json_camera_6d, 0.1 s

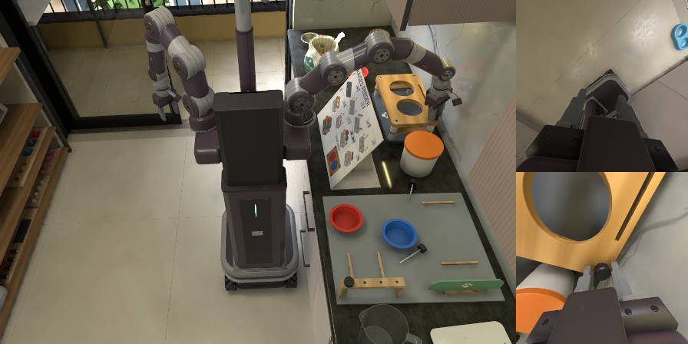R 706 -227 1623, 19 62 76, 79 -56 26, 34. L -393 -258 1808, 4 64 77, 75 -52 40, 56. Base. Camera 1260, -4 -64 -77
{"right": {"position": [0.706, -0.227, 1.623], "rotation": [-0.586, -0.551, 0.595, 0.788, -0.557, 0.261], "gripper": 0.034}, "left": {"position": [-0.393, -0.258, 1.808], "rotation": [-0.659, -0.563, 0.500, 0.751, -0.525, 0.400], "gripper": 0.056}, "base": [0.000, 0.000, 0.000]}

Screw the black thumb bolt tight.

{"right": {"position": [0.706, -0.227, 1.623], "rotation": [-0.585, -0.552, 0.594, 0.789, -0.556, 0.261], "gripper": 0.000}, "left": {"position": [-0.393, -0.258, 1.808], "rotation": [-0.659, -0.562, 0.500, 0.751, -0.525, 0.400], "gripper": 0.056}, "base": [0.000, 0.000, 0.000]}
